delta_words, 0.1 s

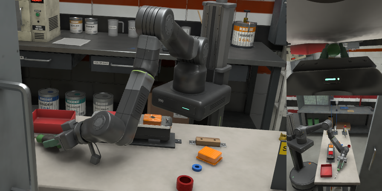R -265 524 933, -81 45 38, -42 0 -91, 32. Base. Camera 546, 2 36 93, 100 -5 0

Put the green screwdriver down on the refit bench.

R down 6 tipaway 0 open 24 B500500500
